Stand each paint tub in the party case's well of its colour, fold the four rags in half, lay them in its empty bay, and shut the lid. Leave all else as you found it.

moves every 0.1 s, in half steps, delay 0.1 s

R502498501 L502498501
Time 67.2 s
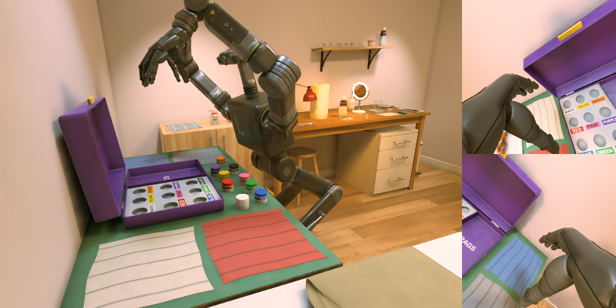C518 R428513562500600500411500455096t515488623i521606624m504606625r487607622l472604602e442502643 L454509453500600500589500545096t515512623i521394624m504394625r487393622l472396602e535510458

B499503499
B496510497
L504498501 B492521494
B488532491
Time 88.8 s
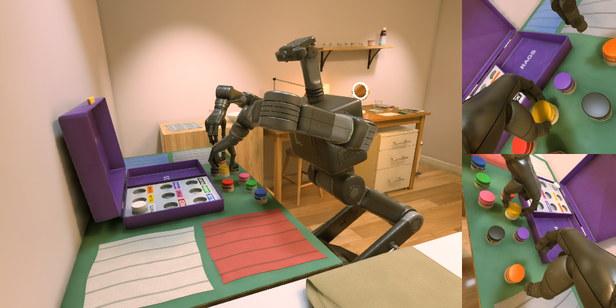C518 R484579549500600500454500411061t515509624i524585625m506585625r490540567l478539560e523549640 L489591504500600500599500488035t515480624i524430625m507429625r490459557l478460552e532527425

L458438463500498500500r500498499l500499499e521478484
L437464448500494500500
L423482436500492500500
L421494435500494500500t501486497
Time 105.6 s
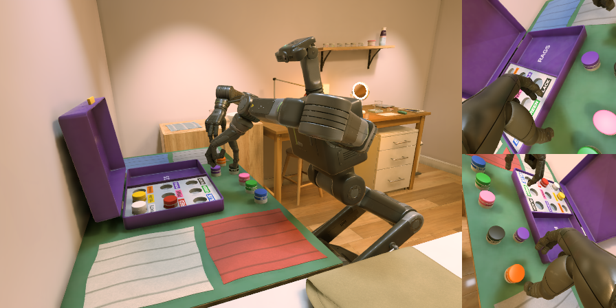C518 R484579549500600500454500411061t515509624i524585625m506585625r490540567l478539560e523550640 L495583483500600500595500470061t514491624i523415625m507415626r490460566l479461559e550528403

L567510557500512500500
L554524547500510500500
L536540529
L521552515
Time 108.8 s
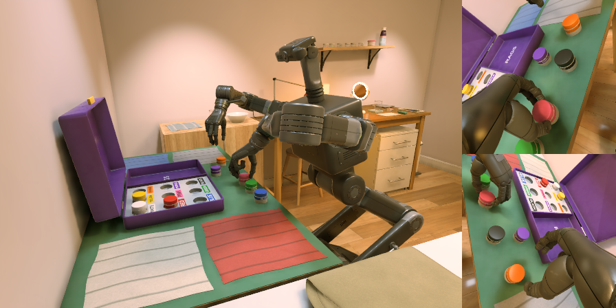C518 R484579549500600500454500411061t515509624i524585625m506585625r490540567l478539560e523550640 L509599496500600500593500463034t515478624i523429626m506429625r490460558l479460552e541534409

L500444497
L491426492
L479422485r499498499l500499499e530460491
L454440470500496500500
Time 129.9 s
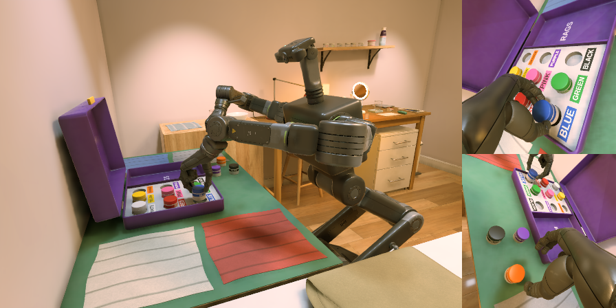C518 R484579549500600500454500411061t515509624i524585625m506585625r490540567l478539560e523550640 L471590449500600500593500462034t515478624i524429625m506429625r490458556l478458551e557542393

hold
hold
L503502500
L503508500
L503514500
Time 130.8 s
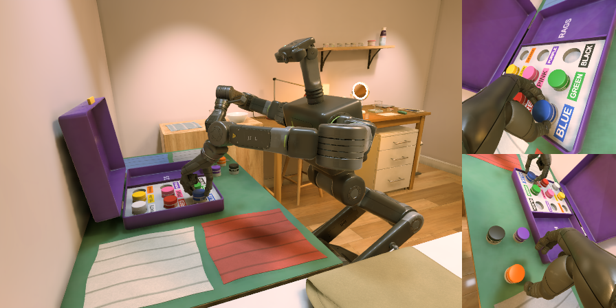C518 R484579549500600500454500411061t515509624i524585625m506585625r490540567l478539560e523550640 L471594448500600500593500462034t515478624i524429625m506429625r490458556l478458551e557544393

hold
hold
hold
hold
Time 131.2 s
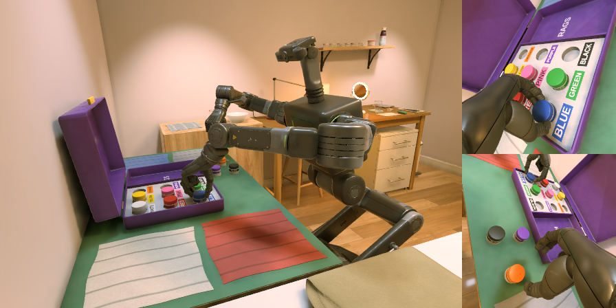C518 R484579549500600500454500411061t515509624i524585625m506585625r490540567l478539560e523550640 L471595449500600500593500462034t515478624i524429625m506429625r490458556l478458551e557543393

Lt501492499i500504499m500504499
Lt501500500i500500501m500501500
Lt500501500i500499500m500499500
Lt500501500i500498500m500498500
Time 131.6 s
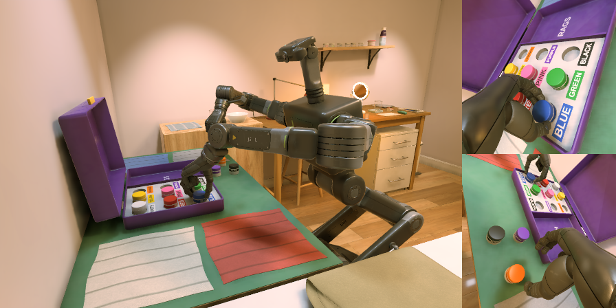C518 R484579549500600500454500411061t515509624i524585625m506585625r490540567l478539560e523550640 L471595449500600500593500462036t515480624i524428626m506428625r490458556l478458551e557543393

Lt500502500i500498500m500497500
Lt500502500i500497500m500497500
Lt500506500i500494500m500494500r500500503l500502502
Lt500505500r500501504l501503503
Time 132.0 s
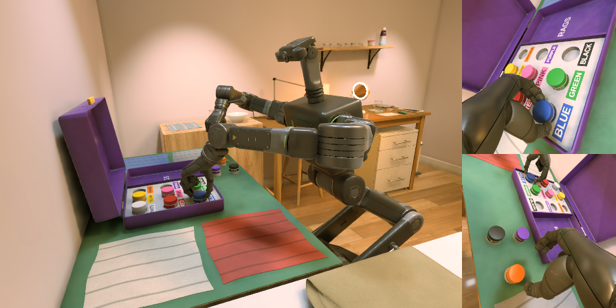C518 R484579549500600500454500411061t515509624i524585625m506585625r490540567l478539560e523550640 L471595449500600500593500462041t515482624i524425626m506425625r490458556l478458551e557543393

Lr500503505l500502505
Lr500501506
Ll500500502
Lr500499503l501500502
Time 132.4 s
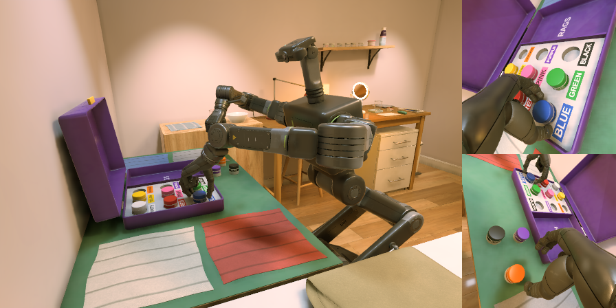C518 R484579549500600500454500411061t515509624i524585625m506585625r490540567l478539560e523550640 L471595449500600500593500462050t515486624i524421625m506421625r490460563l478461556e557543393

Lr500500502
Lr500500502
Ll500500502
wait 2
R503506500 L503488500
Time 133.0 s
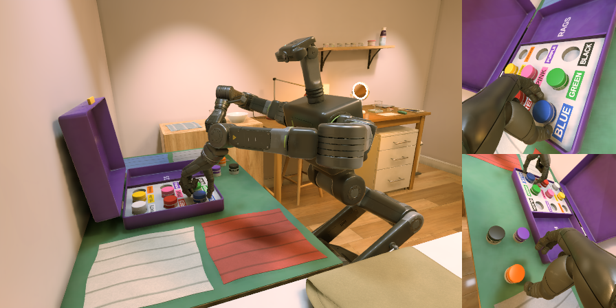C518 R484579549500600500454500411061t515509624i524585625m506585625r490540567l478539560e523550640 L471595449500600500593500462050t515486624i524421625m506421625r490460566l479461559e557543393

R503516500 L503474500
R504532501500498500500 L501454498
R503544503 L504442493500502500500
R505552504 L509446479500510500500
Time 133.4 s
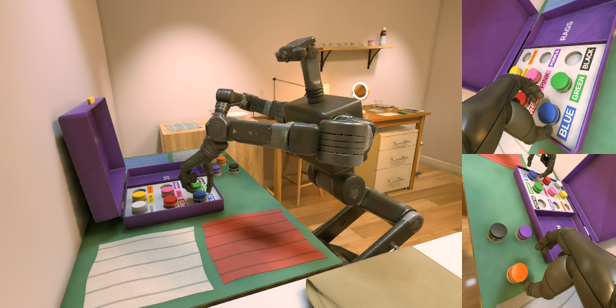C518 R484586549500600500455500411061t515509624i524585625m506585625r490540567l478539560e524552641 L471587448500600500592500462050t515486624i524421625m506421625r490460566l479461559e558541393

R506554502499500502500 L517454460500520500500
R504552501 L526470443500530500500
R504548501 L529482433500536500500
R504536501 L530490429501538498500e530516483
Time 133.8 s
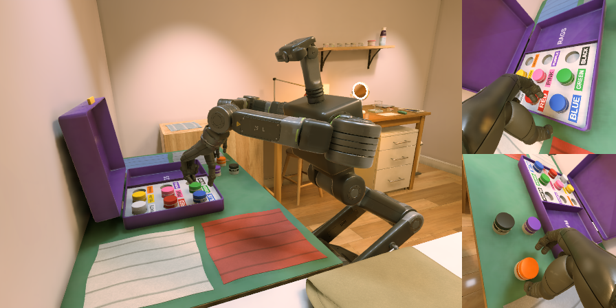C518 R484597550500600500455500411061t515509624i524585625m506585625r490540567l478539560e526554642 L475581438500600499584500445051t515486624i524421625m506421625r490460566l479461559e564543390

R504526501 L530490426501538498500
L531488427500538500500
L530488429500538500500
R500498500 L530488429500538500500
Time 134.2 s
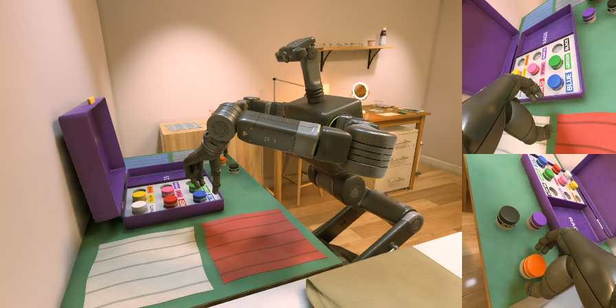C518 R485601550500600500455500411061t515509624i524585625m506585625r490540567l478539560e527555643 L481579423500600500566500425051t515486624i524421625m506421625r490460566l479461559e569546387

L530490429500538500500
L529490430500536500500e497502500
L528490435498534499500e492494504
L523490444498530499500
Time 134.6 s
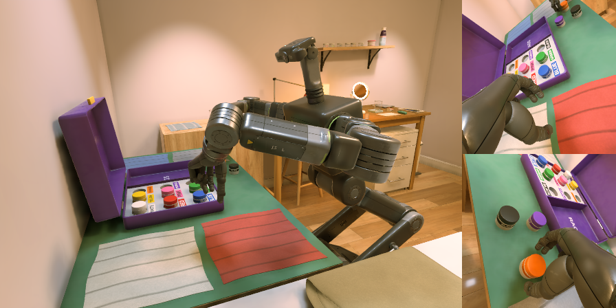C518 R485601550500600500455500411061t515509624i524585625m506585625r490540567l478539560e527556643 L487577408500600501544501410051t515486624i524421625m506421625r490460566l479461559e569547387

L518492456500524500500
L514494467500518500500
L509494479498512499500
L506496489
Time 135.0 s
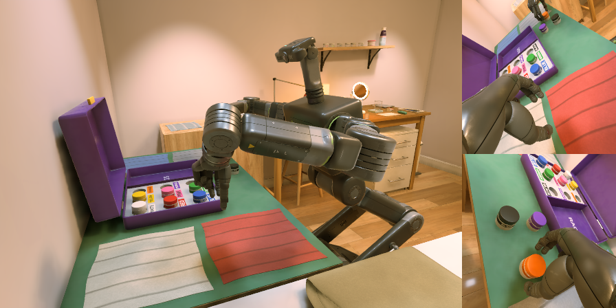C518 R485601550500600500455500411061t515509624i524585625m506585625r490540567l478539560e527555643 L490576401500600501531501405051t515486624i524421625m506421625r490460566l479461559e567547388

hold
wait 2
Rt500506500i500494500m500494500
Rt500511500i500489500m500489500
Rt500512500i500488500m500488500
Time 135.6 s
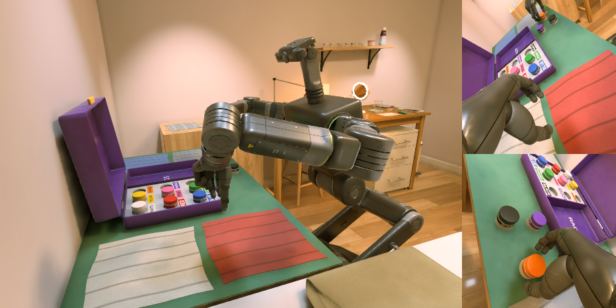C518 R485601550500600500455500411056t515511624i524582625m506582625r490540567l478539560e527555643 L490576400500600500531500405051t515486624i524421625m506421625r490460566l479461559e567547388

Rt500511500i500488500m500488500
Rt500509500i500495500m500495500
Rt500497500
Rt500504499i499498499m500497499r500500499
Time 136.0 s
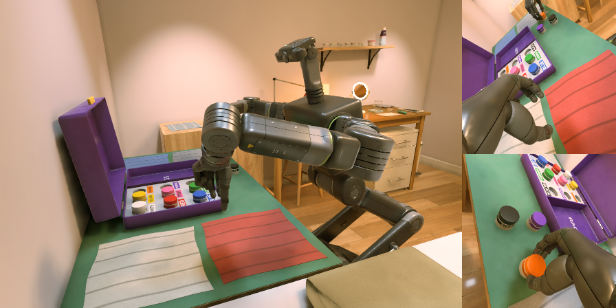C518 R484601550500600500455500411036t515521625i524572626m506572626r490540567l478539560e527555643 L490576400500600500531500405051t515486624i524421625m506421625r490460566l479461559e567547388

Rt501511498i499494499m500494498r500500497l501500497
Rt501518496i499493498m500492497
Rr500500497
Rt501518496i499490498m500491497r500500497l501501497
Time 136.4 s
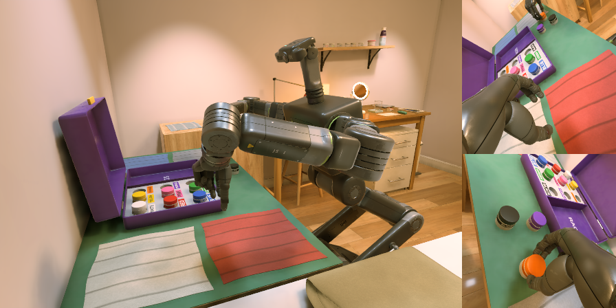C518 R484601550500600500455500411034t515522624i524571625m506571625r490540564l479539557e527555643 L490576400500600500531500405051t515486624i524421625m506421625r490460566l479461559e567547388

Rr500500497
Rr500500497
Rr500500497l500500498
hold
R502496501i499491498r500501497l500500498
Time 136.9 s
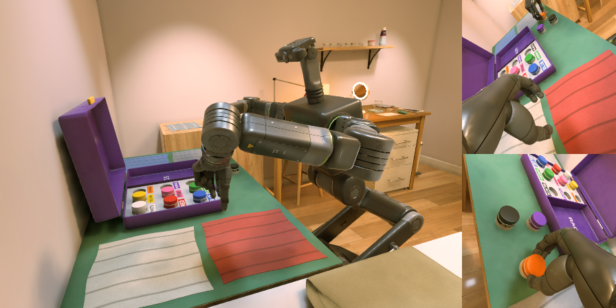C518 R485601550500600500455500411034t515521624i524570625m507571625r490540559l479540553e527555643 L490576400500600500531500405051t515486624i524421625m506421625r490460566l479461559e567547388

R503488500
R503476500
R503458500t502517496r500501498l500501499
R500444500
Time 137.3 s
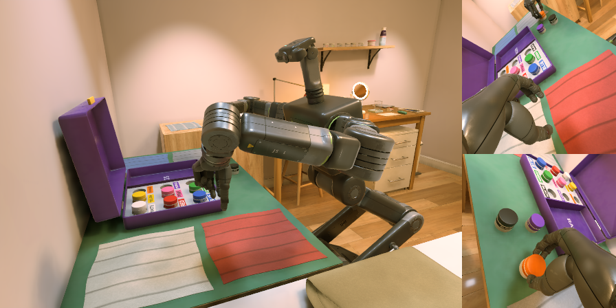C518 R485596550500600500455500411034t515521624i524570625m507571625r490541557l479540552e527555643 L490576400500600500531500405051t515486624i524421625m506421625r490460566l479461559e567547388

R494428492
R485422480500502500500r499502499l500501499 L502498501
R465438458500508500500e441462465
R448464437500512500500
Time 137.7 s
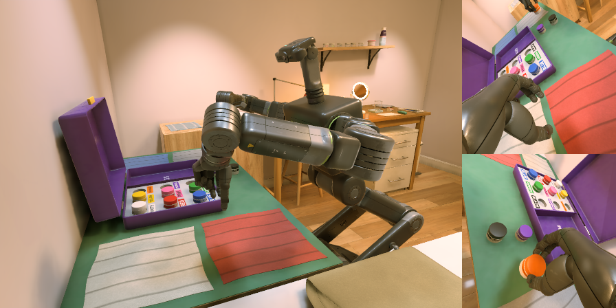C518 R481582545500600500453500412034t515521624i524570625m507571625r490543556l478542551e520550638 L490576401500600500531500405051t515486624i524421625m506421625r490460566l479461559e567547388

R437484425500514500500
R436494424500516500500
R436498424500516500500
R437498422500516500500e435472421
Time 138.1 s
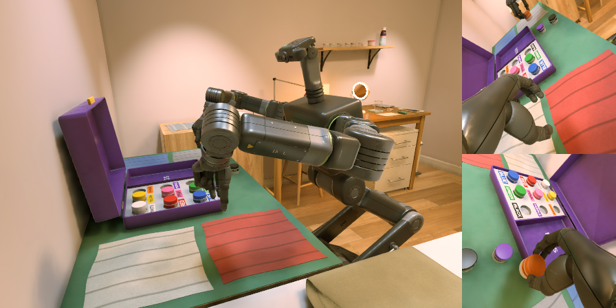C518 R467581530501600500444500417034t515521624i524570625m507571625r490543556l478542551e504544624 L490576400500600500531500405051t515486624i524421625m506421625r490460566l479461559e567546388

R434498423499516502500
R434498423499516502500
R434500423499514502500
R434500423499514502500
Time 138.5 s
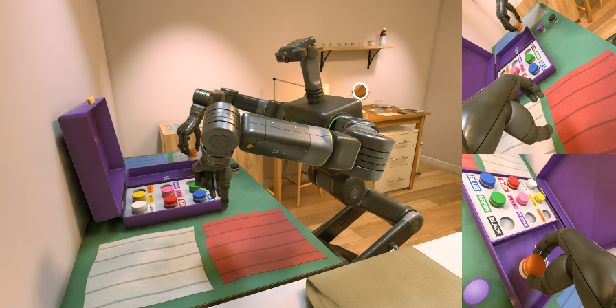C518 R454581513501600500435501424034t515521624i524570625m507571625r490543556l478542551e493540607 L490576400500600500531500405051t515486624i524421625m506421625r490460566l479461559e567547388

R434498425499516502500e463490410
R434498425499516502500e468488404
R434498425500516503500e473494403
R436500424500514503500e477502398
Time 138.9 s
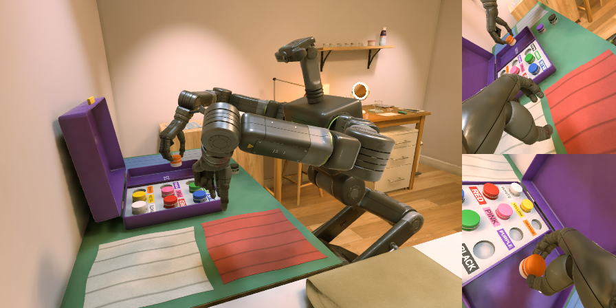C518 R440580497501600500427501431034t515521624i524570625m507571625r490543556l478542551e486538588 L490576400500600500531500405051t515486624i524421625m506421625r490460566l479461559e567546388

R433500424499514502500e482504392
R434498425499516502500e491506389
R433498427499516502500e497510381
R436500429499514502500e506514376
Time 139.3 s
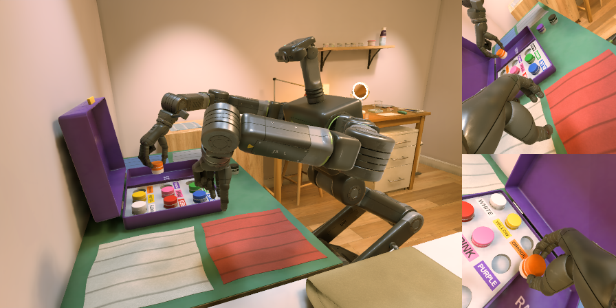C518 R426580481501600500421501439034t515521624i524570625m507571625r490543556l478542551e484538565 L490576400500600500531500405051t515486624i524421625m506421625r490460566l479461559e567546388

R443508437500512503500
R454512449500512503500
R473528470
R488540490
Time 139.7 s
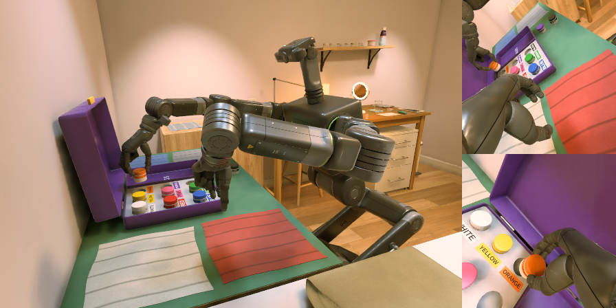C518 R417583469501600500416501445034t515521624i524570625m507571625r490543556l478542551e487542543 L490576400500600500531500405051t515486624i524421625m506421625r490460566l479461559e567547388

R495540503
R499528504
R503514503499500502500
R503504503
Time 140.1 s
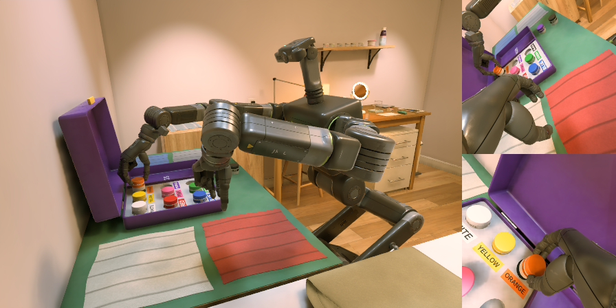C518 R416590469501600500416501445034t515521624i524570625m507571625r490543556l478542551e487546543 L490576400500600500531500405051t515486624i524421625m506421625r490460566l479461559e567547388

hold
hold
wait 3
R503496505
R502496507
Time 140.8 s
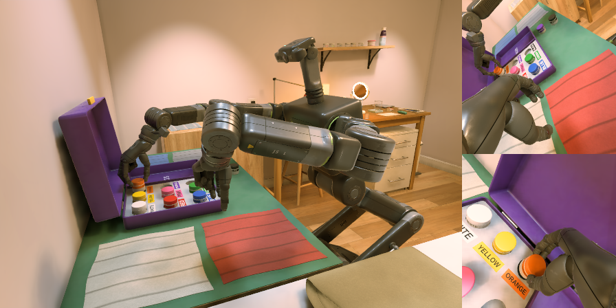C518 R416590469500600500416500446034t515521624i524570625m507571625r490543556l478542551e486546544 L490576400500600500531500405051t515486624i524421625m506421625r490460566l479461559e567547388

hold
hold
hold
R504504501
R506510499
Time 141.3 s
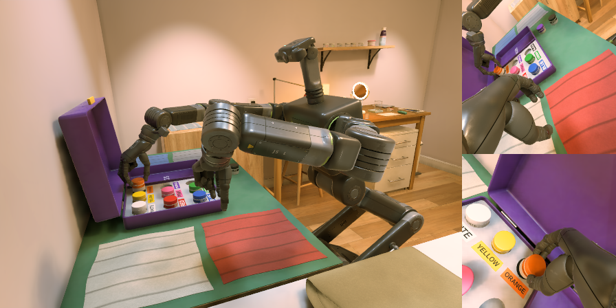C518 R416590469500600500416500446034t515521624i524570625m507571625r490543556l478542551e486546544 L490576400500600500531500405051t515486624i524421625m506421625r490460566l479461559e567547388

R504514501
R503514503
R502514504
R503514503
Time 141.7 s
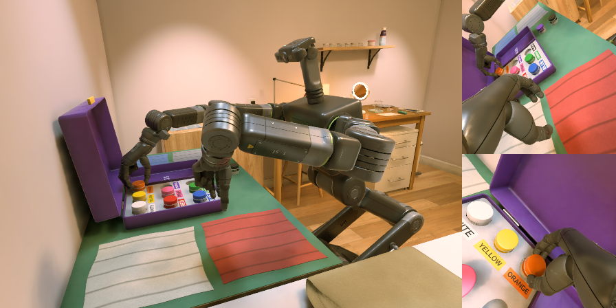C518 R416594469500600500416500446034t515521624i524570625m507571625r490543556l478542551e486548545 L490576400500600500531500405051t515486624i524421625m506421625r490460566l479461559e567547388

hold
hold
hold
Rt502513498i499493499m499493499
Rt501505500i500498500m500498500
